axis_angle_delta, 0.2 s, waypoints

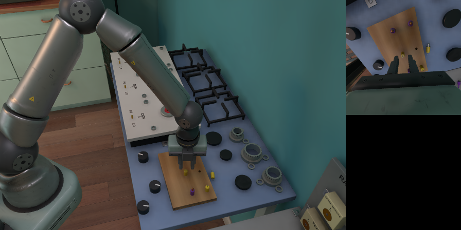R 343 -336 68, 1 0 -100, 48 -88 1, 26. Base. Camera -192 -582 854, 63 35 -69, 48 -88 0

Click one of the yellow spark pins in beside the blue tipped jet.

position: 0.0 0.0 -0.3; rotation: 0.14 0.12 -0.98 0.1
base: 0.0 0.0 0.0
